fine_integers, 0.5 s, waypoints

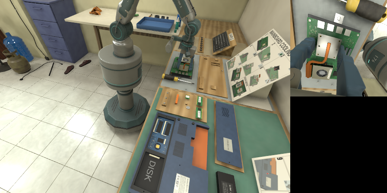R 457 -136 858, -8 3 -100, -98 16 9, 64. Base. Camera 353 -940 1360, -11 69 -72, 99 17 2
45695,-13557,85820,20077,-23545,-1148,6413,0,0,0

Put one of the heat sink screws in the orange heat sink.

45515,-13570,87688,20077,-23553,-1146,6413,9,0,2
